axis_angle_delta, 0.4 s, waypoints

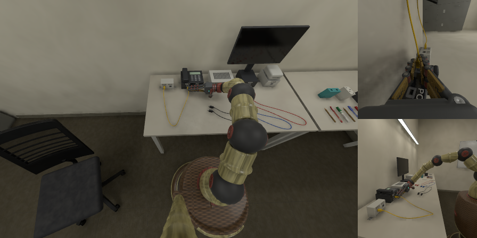R 745 68 43, 18 95 -24, 1 24 97, 12. Base. Camera 45 188 806, 48 -1 -88, -3 -100 0

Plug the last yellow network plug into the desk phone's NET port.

position: 0.7 0.0 0.0; rotation: -0.26 0.36 -0.90 0.1; gripper: 0.0
base: 0.0 0.0 0.0
